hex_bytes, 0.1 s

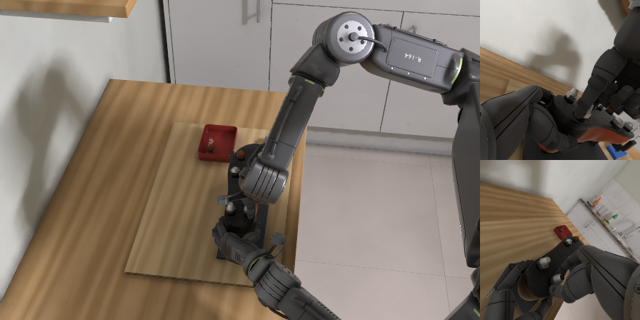R 15 967 885, 0 100 -1, -16 1 99, 8, tips 11 25 104, 13 54 105, 6 37 53, -8 34 48, -18 34 43. L -1 1011 883, 14 26 96, 99 0 -15, 59, tips 13 -5 104, 17 -77 105, 3 -76 105, -11 -74 102, -23 -73 92. Base. Camera 1118, 0 68 73, 100 0 0

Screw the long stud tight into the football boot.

7FF8007FC7FB80F5C8DFF8057E1803800800800800800800800800800800800800800800800800800800733800800800800800800800800800800800800800800800800800800
